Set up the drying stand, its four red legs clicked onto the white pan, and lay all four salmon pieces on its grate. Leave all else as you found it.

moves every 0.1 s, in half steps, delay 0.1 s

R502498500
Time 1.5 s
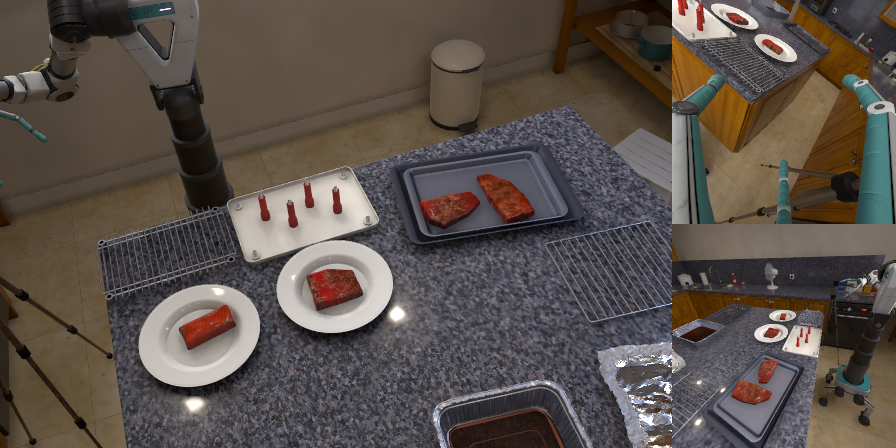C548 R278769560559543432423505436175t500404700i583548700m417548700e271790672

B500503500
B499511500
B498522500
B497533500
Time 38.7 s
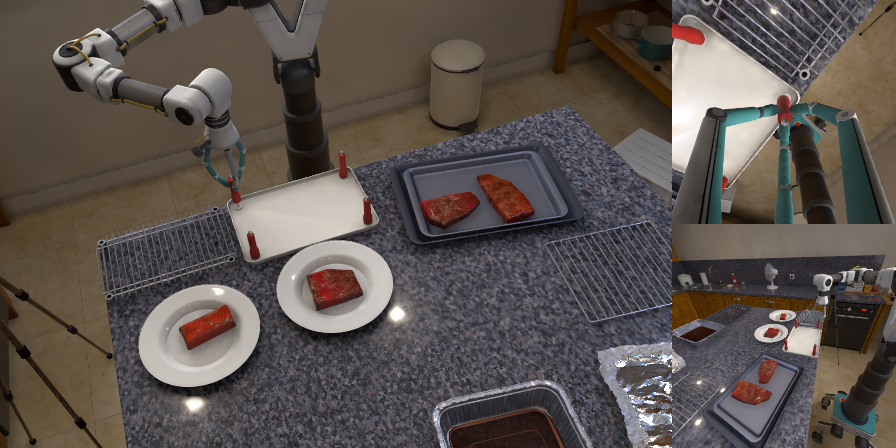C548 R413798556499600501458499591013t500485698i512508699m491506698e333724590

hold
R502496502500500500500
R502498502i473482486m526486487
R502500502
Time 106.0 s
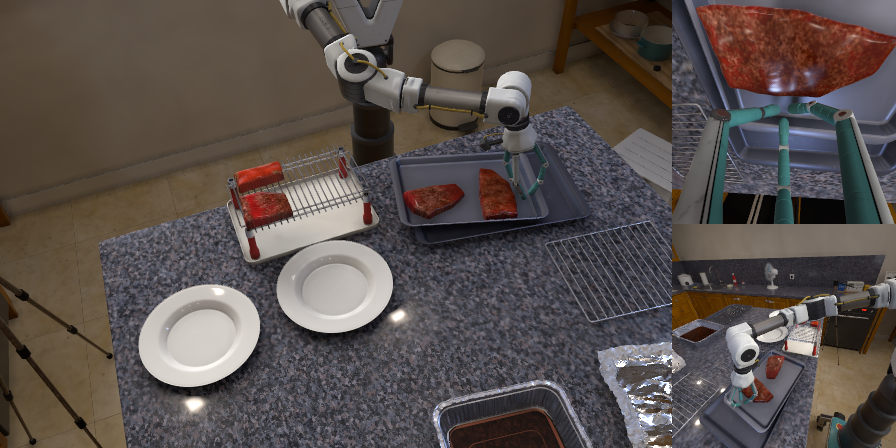C548 R600815551519597485544505590013t500487700i512506700m489506699e499738580

R530502506498500498500i502502501
R530502506
R530502504498500498500
R524502505
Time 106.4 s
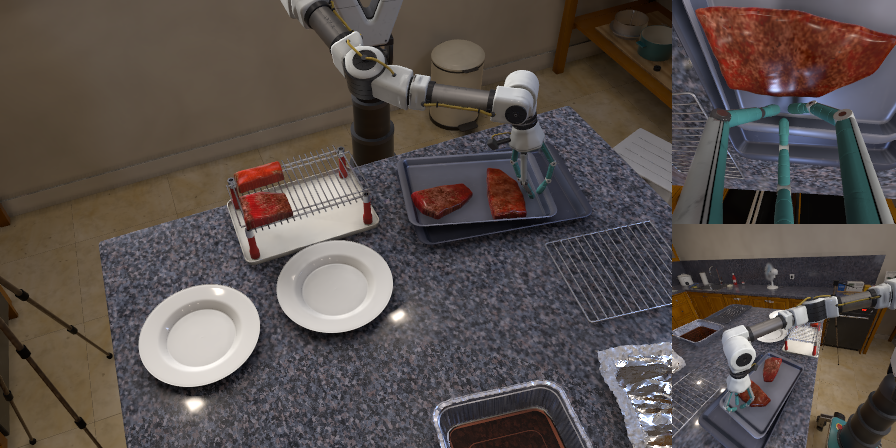C548 R604815551520597485544505590013t500487700i512506700m489506699e502737581

Ri501502501
hold
hold
Ri501502501m498502501
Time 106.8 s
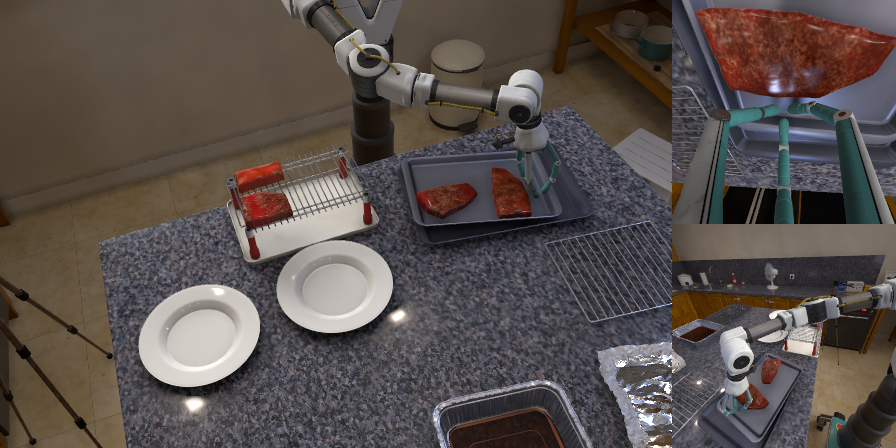C548 R607815551521597484544505590014t500487700i512506700m488507700e505737583

hold
hold
Rm499501501
R500500502
hold
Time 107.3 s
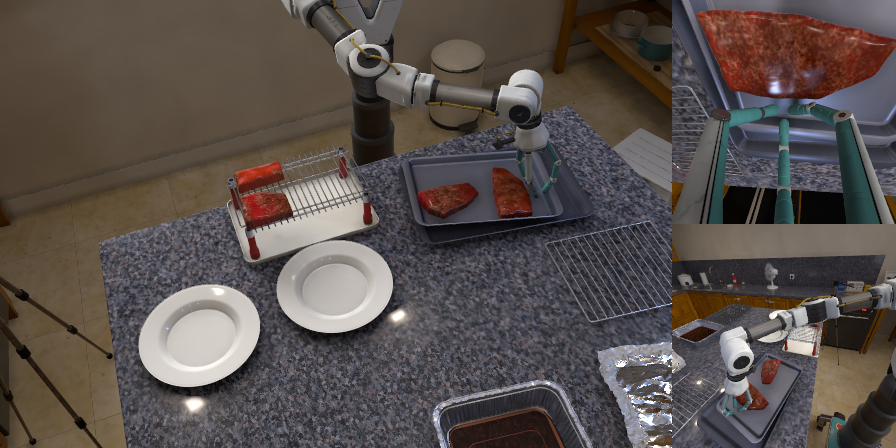C548 R607815551521596484544505590014t500487700i511507700m488507700e505737583

R496492502t500497500i506503501m496502500
R488466501t500491500i512506501m491506500
R476434499t500486500i518510500m487507499
R464406498t500484500i515508499m487507499
R448402499498502500500t500483500i512507499m487507499
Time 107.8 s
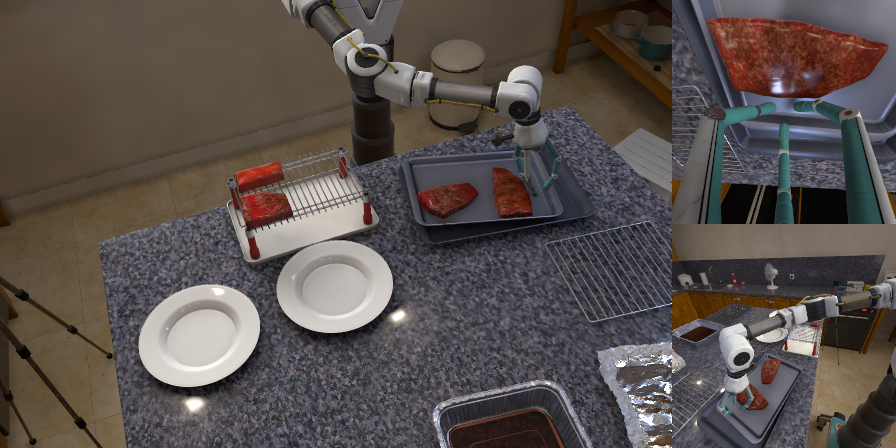C548 R605810551521596484544505590035t500478700i522513700m479512700e503735581

R424418498496504498500t500483500i511506500m486508500
R400444498496504498500t500483500i513507500m485509500
R382466497496506498500t500483500i515508500m485509500
R376474497496506498500t500483500i515509500m485509500
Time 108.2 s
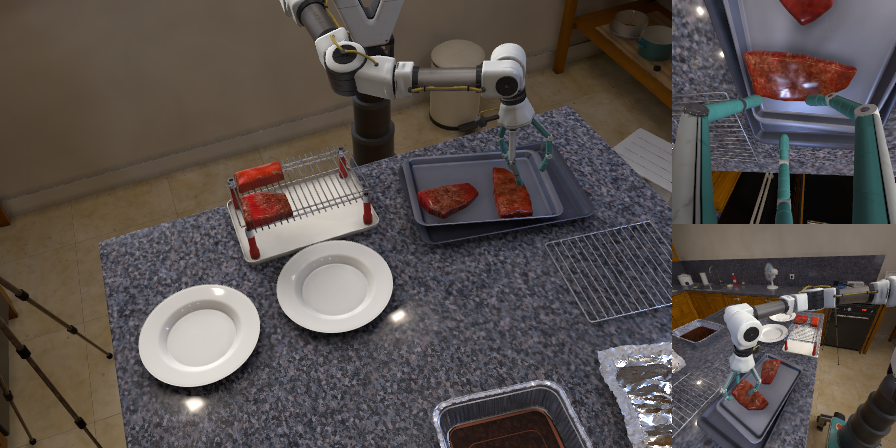C548 R593796550522596482546507589075t500455700i538522700m462522700e489729573

R376480499494506500500t500483500i515509500m485509500
R378480499494506500500i511506500m489506500
R380482499494506500500
R382482499494506500500
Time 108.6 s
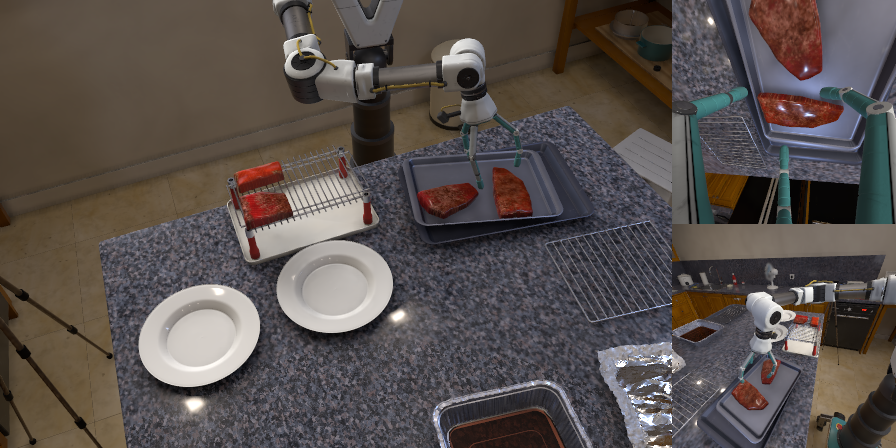C548 R571792549522595477549510587118t500434700i556533700m443533700e466728568

R392482500494506500500
R406484499496506500500
R428488500498504500500
R450492501498502500500
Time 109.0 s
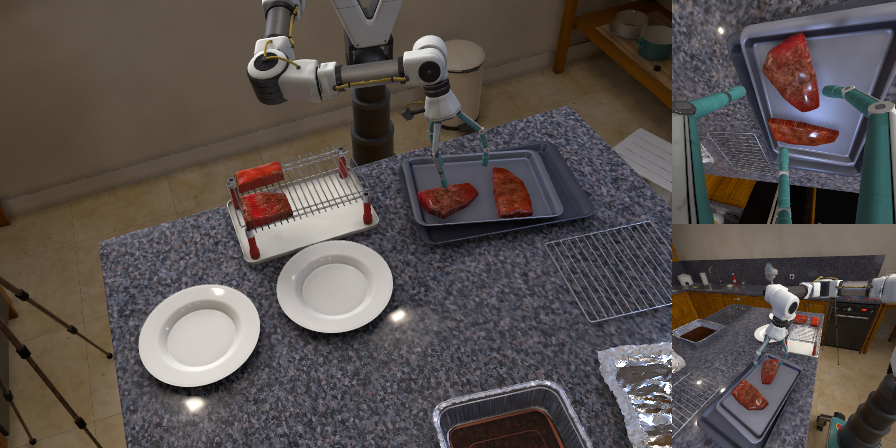C548 R549788548522593472553513584121t500433700i558533700m442533700e444727569

hold
R492496502
hold
R502498502
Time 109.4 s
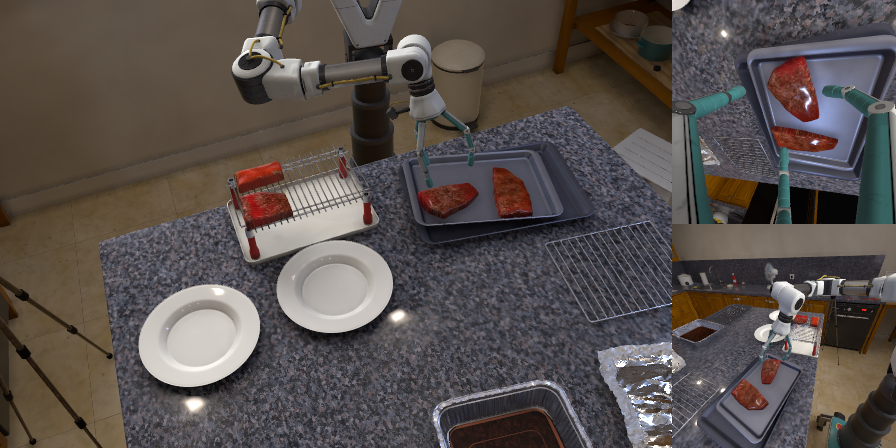C548 R545788548522593471553513584121t500433700i558533700m442533700e440727569

hold
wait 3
R502500504
hold
hold
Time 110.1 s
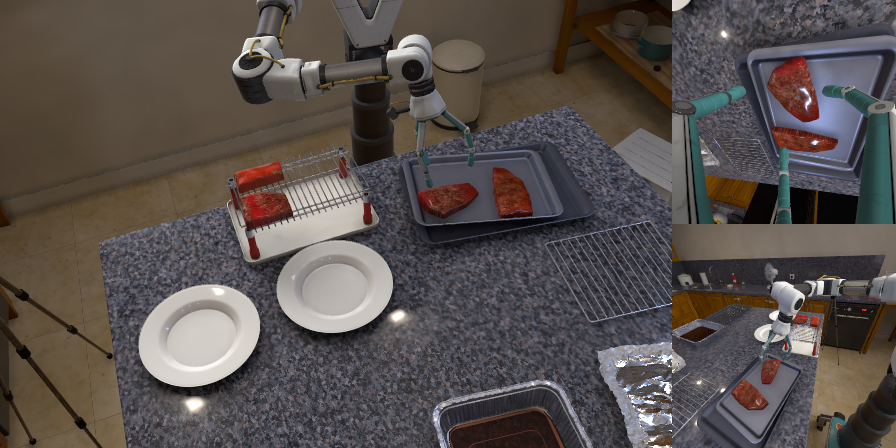C548 R544788548522593472553513584121t500433700i558533700m442533700e440727569

hold
R508510498506500508500
R513524489515500515500
R519538483523500523500
R521546479528500526500
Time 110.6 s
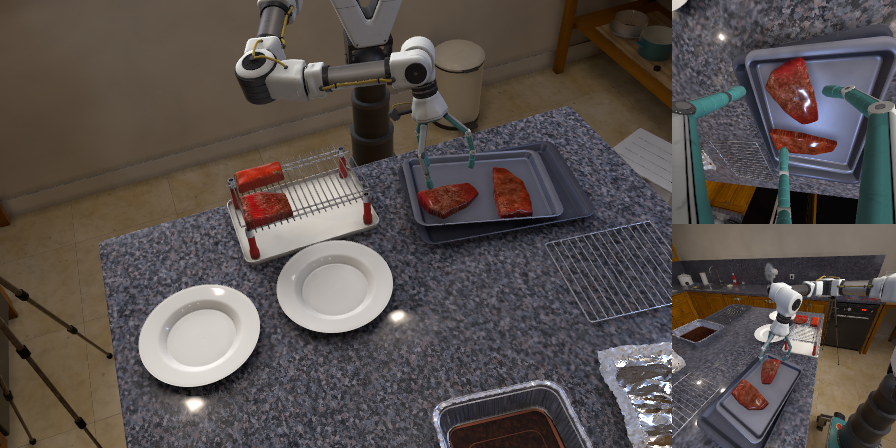C548 R545791547517596477552511584121t500433700i558533700m442533700e447727568

R521546481528500526500
R519544483525500525500
R515544487519500519500
R510544491513500513500
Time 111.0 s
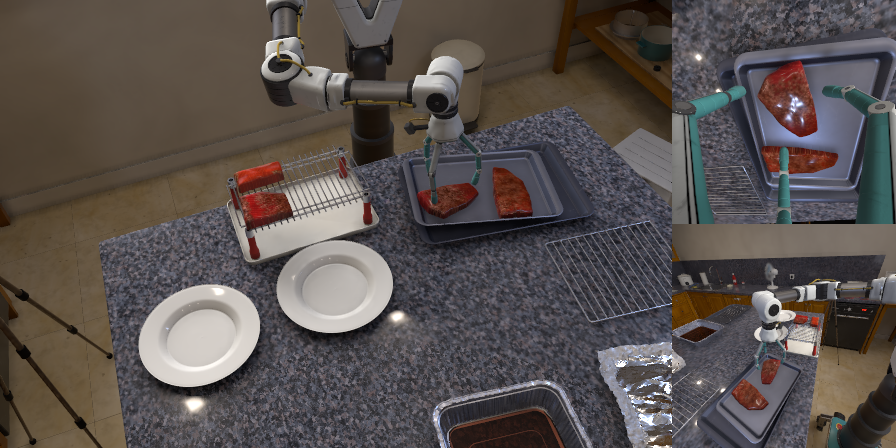C548 R547799545503600492551506586121t500433700i558533700m442533700e458729568

R506546496506498508500
R502546500
R502544502500500502500
R502538502
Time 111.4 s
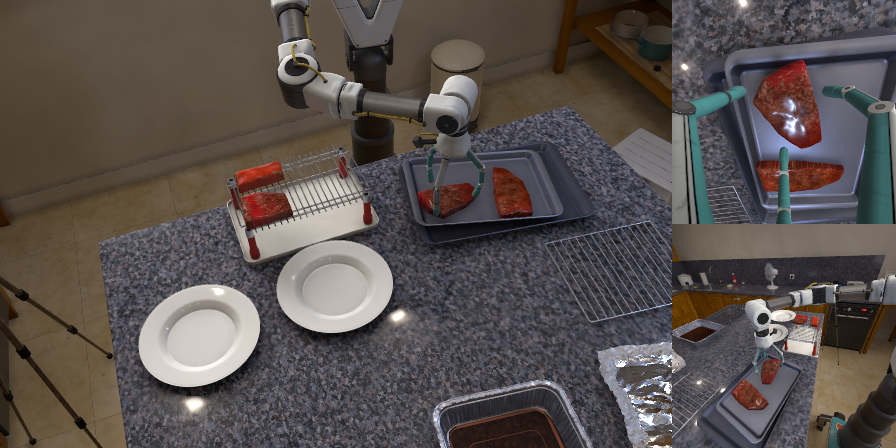C548 R548807544497600498550503586121t500433700i558533700m442533700e465732569

R502522502
hold
hold
hold
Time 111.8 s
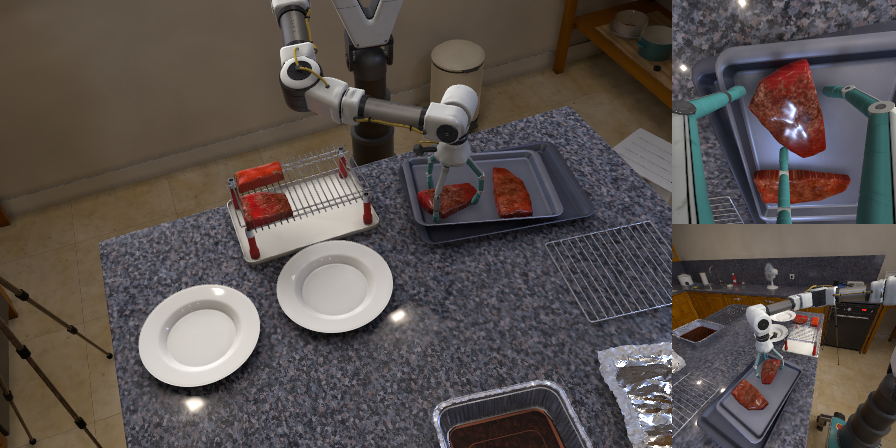C548 R548812544496600498550503586121t500433700i558534700m442533700e465734569

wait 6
Ri500500499
hold
hold
hold
Ri499500501
hold
R502500502
hold
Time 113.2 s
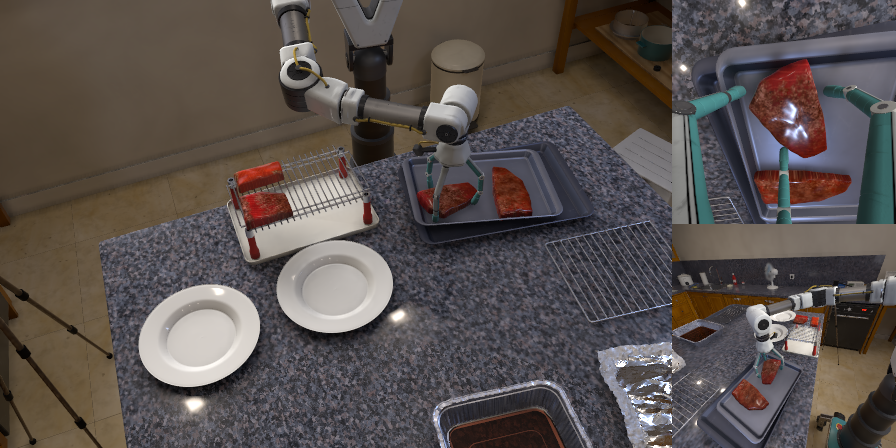C548 R548812544496600498551503586122t500433700i559534699m442533700e465734569

hold
Ri499499501
hold
hold
Ri500499500
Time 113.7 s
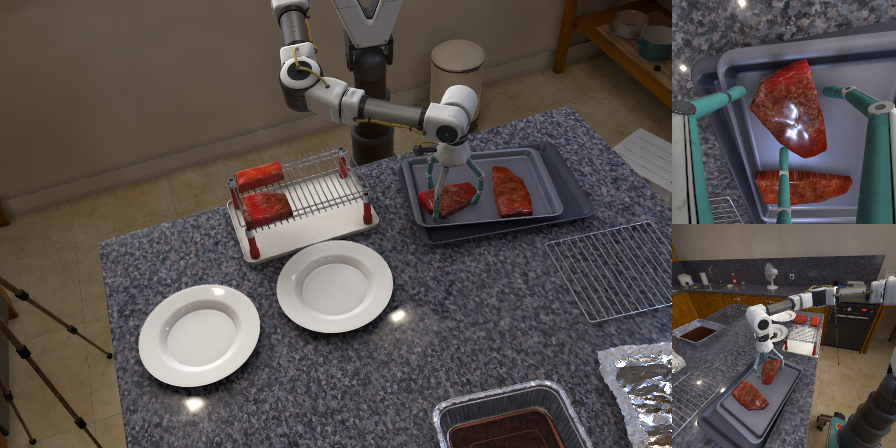C548 R548812544496600498551503586121t500433700i558534700m442533700e465734569

hold
hold
hold
R500500502502500500500t500504500i497498500m504498500
R500504502504500500500t500509500i492496500m509495500
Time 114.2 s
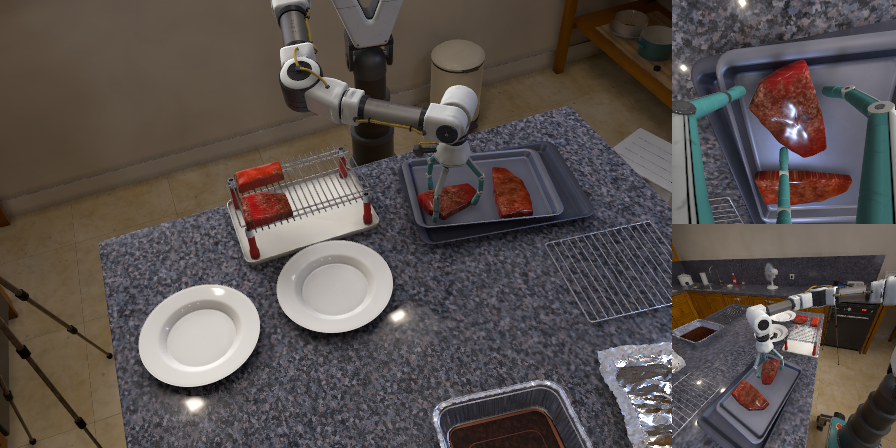C548 R548812544496600498550503586121t500433700i558533700m442533700e465735569

Rt500511500i490495500m510494500
Rt500511500i490495500m510494500
Rt500511500i490494500m511494500
R500498502t500511500i490494500m511494500
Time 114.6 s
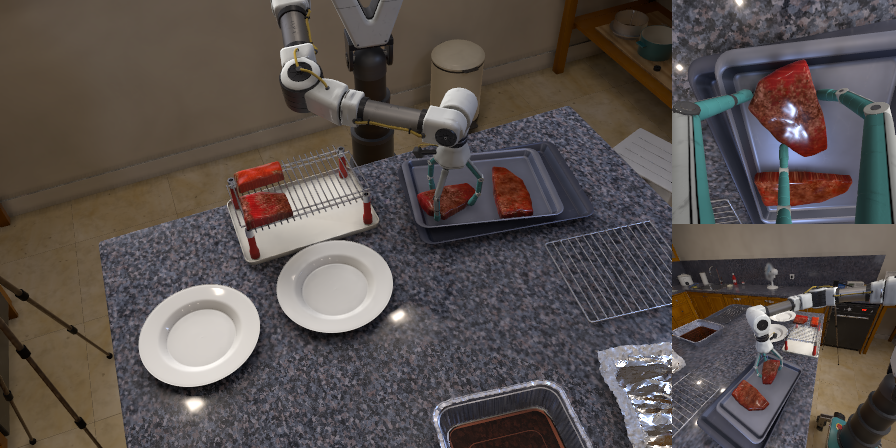C548 R548813544497600500550502586099t500446700i549528700m450529699e465735569

Rt500511499i490494499m511494500
Rt500501499i498498499m502499500
Rt500506499i492495499m508496499
Rt500511499i485491499m514492499
Rt500514499i482489499m517491499
Rt500513499
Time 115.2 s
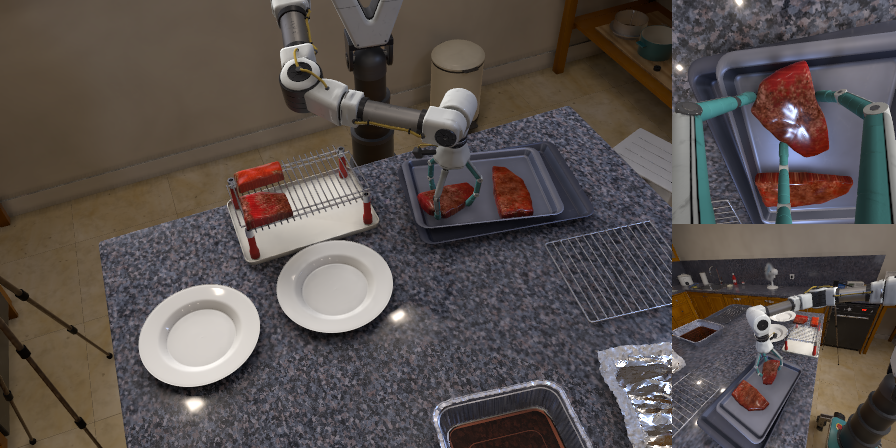C548 R548813543497600500551502586090t500451699i546527699m455525699e465735569

Rt500512499i483490498m515492498
Rt500512499i483490498m515492498
Rt500512499i483489498m515492498
Rt500512498i482489497m515492498
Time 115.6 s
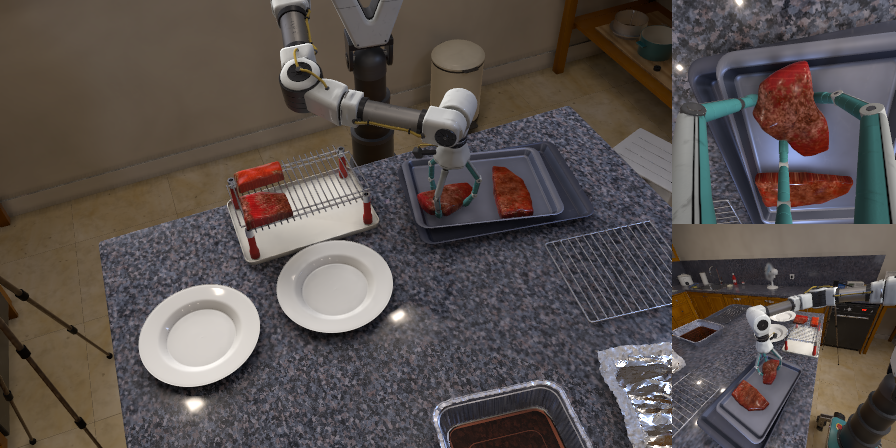C548 R548813543497600500550502586079t500457699i542525700m461522699e465735569

Rt500512498
Rt500512498i482489497m514493498
Rm514493498
Rt500511499i482489498m514493498
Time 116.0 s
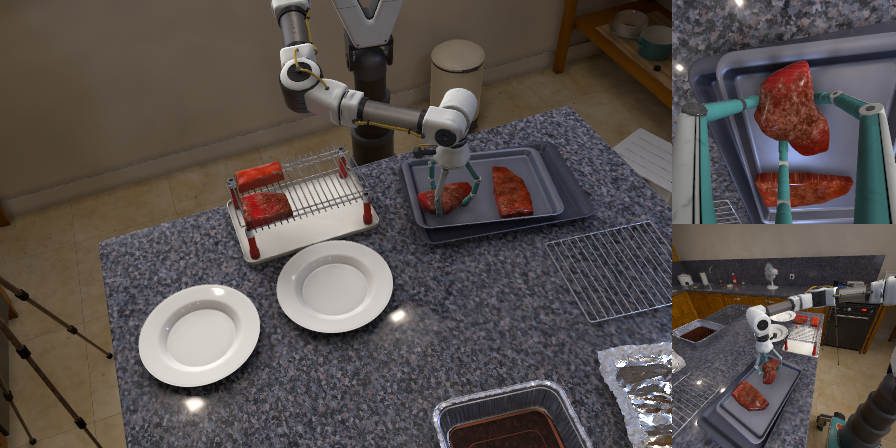C548 R548813543497600500550502586073t500460699i541524699m464520699e465735569

Rt500511499m514493498
Rt500511499i482489498
R500496504
Rt500508499i485491498m510496498
Rt500505500i488493499m507497499
R502496502t500504500i490494499m505499500
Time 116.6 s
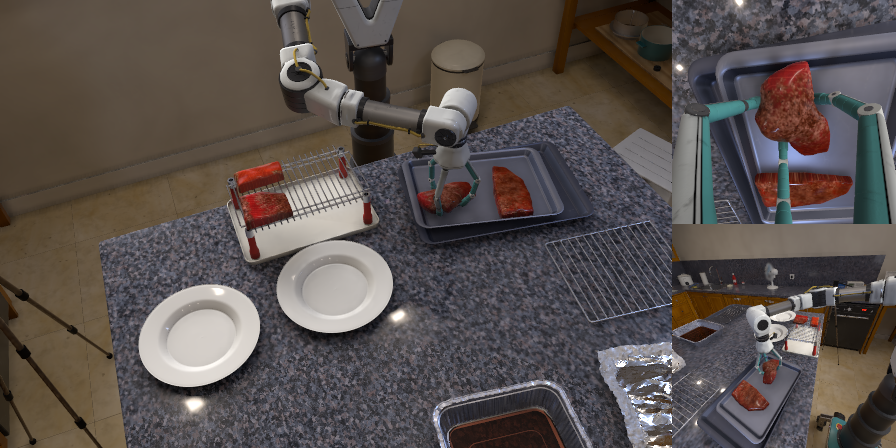C548 R548813544497600500550502586071t500461699i541524700m464519699e465735569

Rt500503500i491494499m504499500
Rt500505499i489493498m506498499
Rt500511499i483490498m513494498
R502496504500498500500t500514498i479488497m517492497
R503492510500488500500
R503486518500476500500t500510498i483489497m512494498
